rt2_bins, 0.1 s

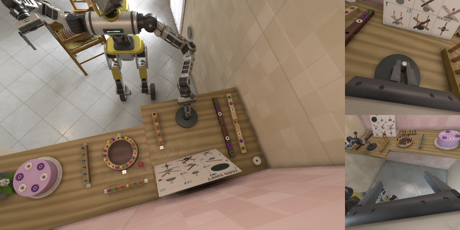R 218 -350 339, 64 47 -61, 60 -80 1, 110. L 581 434 76, 78 12 -62, 16 -99 1, 11. Base. Camera 934 248 1094, -32 8 -94, 8 100 6

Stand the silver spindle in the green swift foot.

0 128 128 128 128 128 128 0 129 128 127 128 128 128 255 128 128 128
